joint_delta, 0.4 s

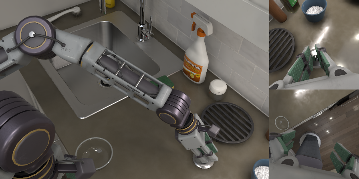R joints 136 11 -105 76 -46 97 -119, 506 41 1227, 0 0 -100, 0 -100 0, 112. L joints -60 145 36 69 116 -38 24, 816 375 950, 54 0 -84, 3 -100 2, 19. Torso joints 268. Camera 685 -127 1737, -13 67 -73, 98 19 0

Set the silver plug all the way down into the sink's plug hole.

R501501500501500500501500 L535490499513500472507482
